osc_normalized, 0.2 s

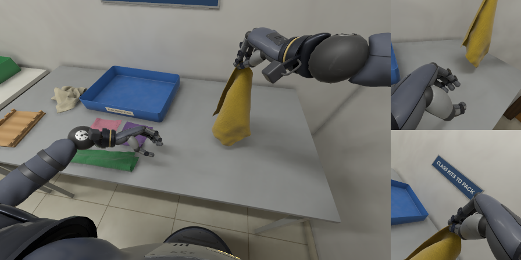R 554 -35 412, 45 35 -82, 64 50 58, 0, tips 14 40 125, 22 48 125, 4 51 126, -13 47 122, -28 49 109. L 394 209 149, -18 -75 -64, -93 34 -13, 34, tips 15 -22 124, 21 -71 125, 4 -71 125, -13 -71 122, -28 -74 109. Base. Head 10 52. Camera 124 13 642, 60 11 -79, 17 -98 0

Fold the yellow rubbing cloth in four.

[0.000, 0.000, 0.000, 0.000, 0.000, 0.000, 1.00, 0.000, 0.000, 0.000, 0.000, 0.000, 0.000, 0.000, 0.000, 0.000, 0.000, 0.000, 0.000, 0.000, 0.000, 0.000, 0.000, 0.000, 0.000, 0.000, 0.000, 0.000, 0.29, 0.000, 0.000, 0.000, 0.000, 0.000, 0.000, 0.000, 0.000, 0.000, 0.000, 0.000, 0.000, 0.000, 0.000, 0.000, 0.000, 0.000, 0.000, 0.000, 0.000]
